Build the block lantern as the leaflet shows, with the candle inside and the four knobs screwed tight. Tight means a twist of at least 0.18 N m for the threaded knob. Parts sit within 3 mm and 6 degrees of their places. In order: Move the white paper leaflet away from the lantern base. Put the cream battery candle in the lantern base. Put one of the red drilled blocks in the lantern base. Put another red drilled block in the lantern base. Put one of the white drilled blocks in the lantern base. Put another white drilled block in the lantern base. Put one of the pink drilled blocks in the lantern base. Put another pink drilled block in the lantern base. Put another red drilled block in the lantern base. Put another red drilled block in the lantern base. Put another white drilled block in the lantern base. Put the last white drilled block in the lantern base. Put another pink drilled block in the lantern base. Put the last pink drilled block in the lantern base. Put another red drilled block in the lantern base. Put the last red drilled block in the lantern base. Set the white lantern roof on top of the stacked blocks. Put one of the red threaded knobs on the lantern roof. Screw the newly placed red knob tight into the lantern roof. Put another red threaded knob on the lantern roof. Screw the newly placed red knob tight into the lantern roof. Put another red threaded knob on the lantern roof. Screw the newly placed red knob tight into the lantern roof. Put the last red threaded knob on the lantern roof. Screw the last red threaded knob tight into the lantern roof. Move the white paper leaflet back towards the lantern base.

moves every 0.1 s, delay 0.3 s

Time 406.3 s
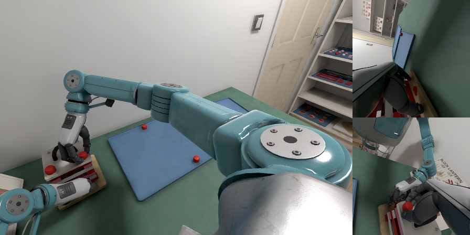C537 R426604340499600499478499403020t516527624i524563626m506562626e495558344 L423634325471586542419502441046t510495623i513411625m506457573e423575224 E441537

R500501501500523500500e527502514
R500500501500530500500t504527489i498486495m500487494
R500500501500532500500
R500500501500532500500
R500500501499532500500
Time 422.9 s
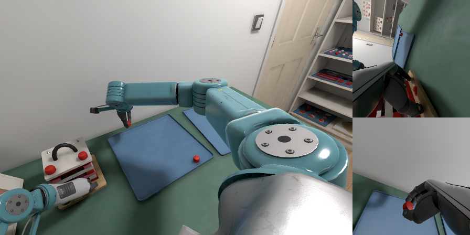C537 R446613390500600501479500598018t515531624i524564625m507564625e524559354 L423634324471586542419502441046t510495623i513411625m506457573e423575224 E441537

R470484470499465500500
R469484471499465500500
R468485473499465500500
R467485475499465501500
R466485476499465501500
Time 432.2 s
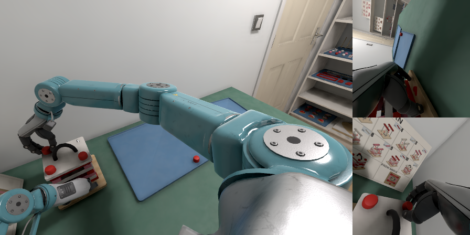C537 R395603344501600500402501482022t515529624i524566625m506566625e488556340 L423634325471586542419502441046t510495623i513411625m506457573e423575224 E441537

R499500501501517500500t500511497
R499500501500527500500i500495499e525502520
R499500501500531500500
R499501500500536500500t500512497
R499501500500540500500e509505505
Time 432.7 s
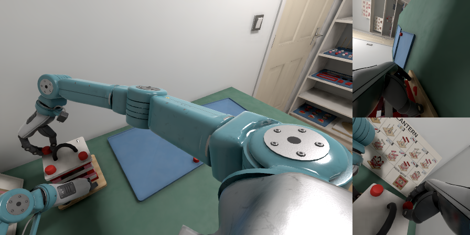C537 R395603344501600500407501463018t516531624i523564625m506565624e484556337 L423634325471586542419502441046t510495623i513411625m506457573e423575224 E441537

R499501500500544500500
R499501501500549500500t501510497i499496499m500496499
R499501501500552500500t502508498i499497499
R499501501500555500500m500497499
R498501501501556500500t502507498i499498499
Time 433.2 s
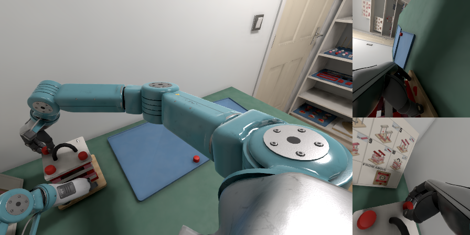C537 R395603344501600500404501529018t514531624i524563625m506565625e490556342 L423634324471586542419502441046t510495623i513411625m506457573e423575224 E441537

R498500501501553500500t501507498
R499500501500545500500t501506499
R500501501500513499500t501503500i500499500m500499500
R500501501500477499500t501500500i500501500m500501500e518501522
R500501501500455500500t500499500i500501500m500501500
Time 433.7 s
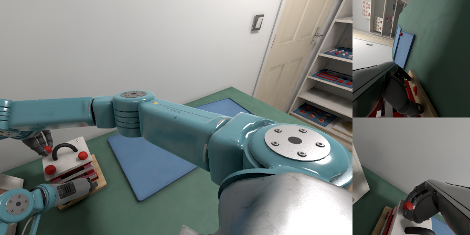C537 R395603344500600500470500595019t514530624i524563625m506565625e476556328 L423634325471586542419502441046t510495623i513411625m506457573e423575224 E441537

R501501501499447500500t500499500i500502500m500502500
R501502501499443500500t499498499i500503500m500503500
R500501501499442500500m500502500e529499523
R500501501499445500500m500501500
R499500502499451501500t500498500
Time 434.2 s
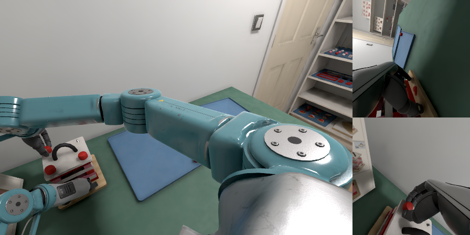C537 R395603344501600500438500579022t515528625i524565625m506566625e483557335 L423634324471586542419502441046t510495623i513411625m506457573e423575224 E441537

R499501502499455501500t501501501i500500501m500499501
R499501502499461500500t501503501i500497501m500496501
R498500501499467500500m500496500
R499500501500470500500t500505499i500497499m500497499
R499501501500474500500t500508498i499497499m500496498
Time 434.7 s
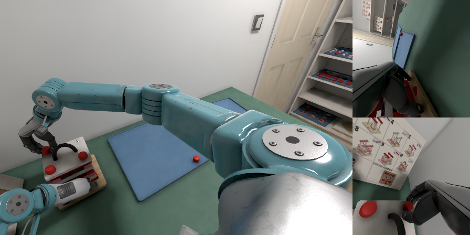C537 R395603344501600501400501504026t515526624i524567625m506568625e490557341 L423634325471586542419502441046t510495623i513411625m506457573e423575224 E441537

R499501501500494500500t500501500i500499500m500499500
R499501501500516500500t499501500e518503515
R500501501501527500500t500506498i500498499m500498499
R500502500500531500500t501511497i499496499m500496498
R500502500500536500500t501508498i499497499
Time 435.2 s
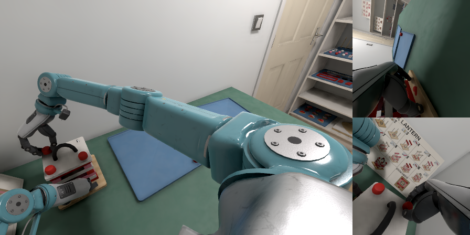C537 R395603344501600500411501454020t516529625i524564625m506564625e481555334 L423634325471586542419502441046t510495623i513411625m506457573e423575224 E441537

R500501500500541500500m500497499
R499501500500545500500t502508498i500497499m500496499
R499501500499549500500
R499501500500552500500t502507498
R498501500500555500500
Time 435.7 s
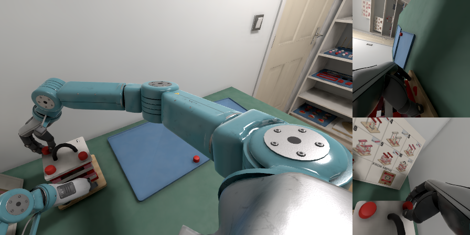C537 R395603344501600501401501513019t515530624i524564625m506565625e491555342 L423634324471586542419502441046t510495623i513411625m506457573e423575224 E441537

R498501500501556500500
R499500500501553500500
R499500501500548499500
R499500500500531499500
hold
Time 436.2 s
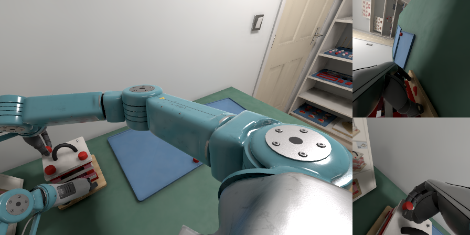C537 R395603344500600499453501588019t515530624i524563625m507564625e480555333 L422634325471586542419502441046t510495623i513411625m506457573e423575224 E441537

R500500500500503500500t503509498
Rt503507499
R499501501t503506499i499499500m500498499
Rt502505499
hold
